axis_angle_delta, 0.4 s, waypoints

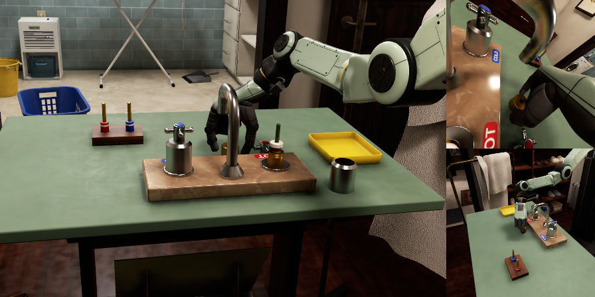R 802 -76 828, 0 0 -100, 78 63 0, 33, tips 19 20 149, 19 92 150, 8 52 89, -13 48 79. Base. Camera -83 557 1278, 76 -53 -39, -55 -83 4

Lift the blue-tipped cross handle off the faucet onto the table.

position: 0.0 0.0 3.5; gripper: 2.5; thumb: 0.0 0.5 0.0; index: 0.0 -0.7 0.0; middle: 0.0 0.0 0.0; ring: 0.0 0.0 0.0
base: 0.0 0.0 0.0
